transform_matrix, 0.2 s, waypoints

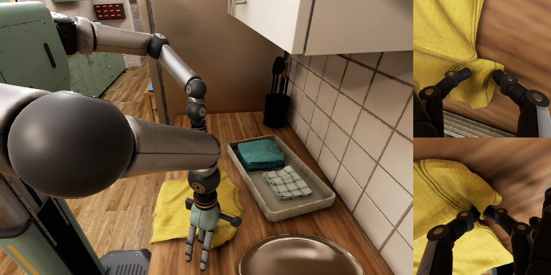R 513 -148 935, 0 1 -100, -41 -91 -1, 1, tips 0 -11 146, 23 87 141, 0 8 147, -23 77 145. L 509 149 934, 7 -25 -97, -28 93 -26, 29, tips 0 24 145, 23 -102 129, 0 -23 146, -23 -102 129. Base. Camera 524 -529 1524, 0 84 -55, 100 -3 -4
right matrix: 0.911 -0.413 -0.004 0.513 -0.413 -0.911 0.014 -0.148 -0.010 -0.012 -1.000 0.935; gripper: 0.001; thumb: 0.000 -0.011 0.146; index: 0.023 0.087 0.141; middle: 0.000 0.008 0.147; ring: -0.023 0.077 0.145
left matrix: -0.958 -0.277 0.071 0.509 -0.286 0.926 -0.247 0.149 0.003 -0.257 -0.966 0.934; gripper: 0.029; thumb: 0.000 0.024 0.145; index: 0.023 -0.102 0.129; middle: 0.000 -0.023 0.146; ring: -0.023 -0.102 0.129
base: 0.000 0.000 0.000

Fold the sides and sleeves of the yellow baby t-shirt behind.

right matrix: 0.910 -0.415 -0.004 0.514 -0.415 -0.910 0.014 -0.156 -0.009 -0.011 -1.000 0.934; gripper: 0.000; thumb: 0.000 0.000 0.141; middle: 0.000 -0.008 0.140
left matrix: -0.960 -0.274 0.062 0.508 -0.281 0.926 -0.252 0.151 0.012 -0.259 -0.966 0.930; gripper: 0.035; thumb: 0.000 0.031 0.147; index: 0.023 -0.104 0.129; ring: -0.023 -0.103 0.128
base: 0.001 0.000 0.000
